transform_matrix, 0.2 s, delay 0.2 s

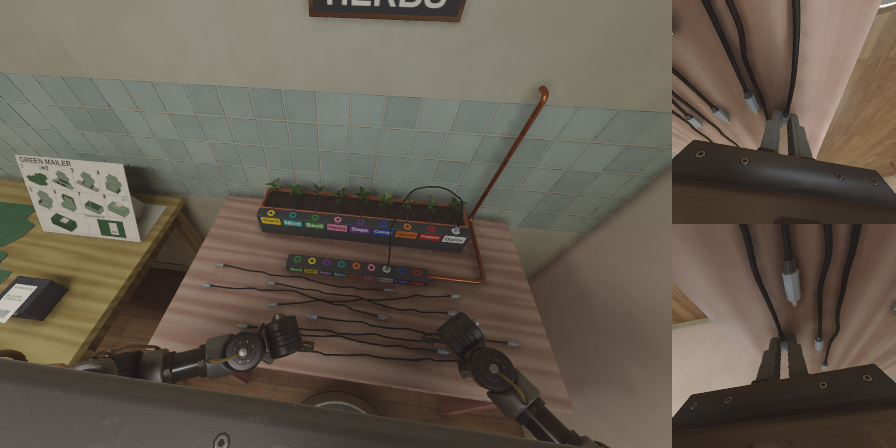R 320 -332 23, -3 -46 -89, 100 2 -4, 11. L 310 229 23, 16 42 -89, -95 30 -3, 11. Base. Camera 127 9 803, 62 8 -78, 12 -99 0
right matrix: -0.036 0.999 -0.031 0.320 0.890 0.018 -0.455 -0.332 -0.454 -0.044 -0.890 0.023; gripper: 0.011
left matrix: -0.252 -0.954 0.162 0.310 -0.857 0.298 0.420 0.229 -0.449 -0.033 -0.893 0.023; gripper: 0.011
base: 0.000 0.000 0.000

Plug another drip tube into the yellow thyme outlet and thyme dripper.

right matrix: 0.197 0.963 0.186 0.328 0.944 -0.135 -0.302 -0.316 -0.266 0.235 -0.935 0.084; gripper: 0.000
left matrix: -0.017 -0.965 0.260 0.319 -0.969 0.080 0.234 0.231 -0.247 -0.248 -0.937 0.087; gripper: 0.000
